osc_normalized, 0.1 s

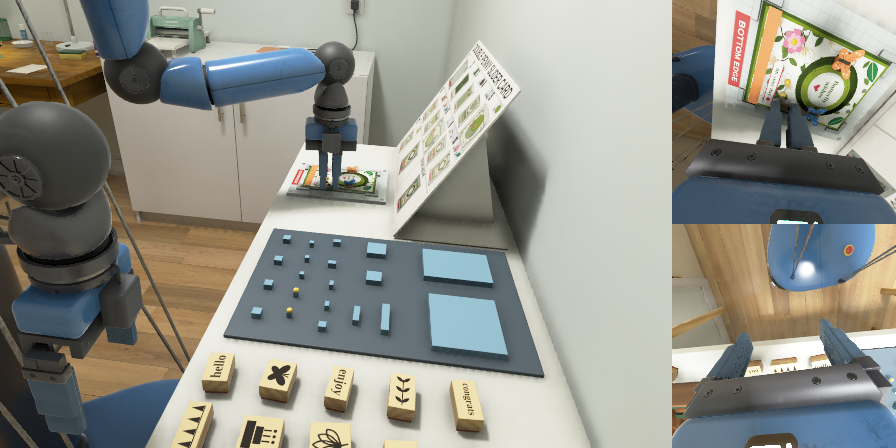R 230 -216 869, -8 0 -100, 0 100 0, 94. L 418 318 827, 0 -1 -100, 100 10 0, 13. Base. Camera 461 -508 1226, -3 86 -52, 100 6 4

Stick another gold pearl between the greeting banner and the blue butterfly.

[0.000, 0.000, 0.000, 0.000, 0.000, 0.000, -1.00, 0.000, 0.000, 0.005, 0.000, 0.000, 0.000, 0.55, 0.000, 0.000, 0.000]
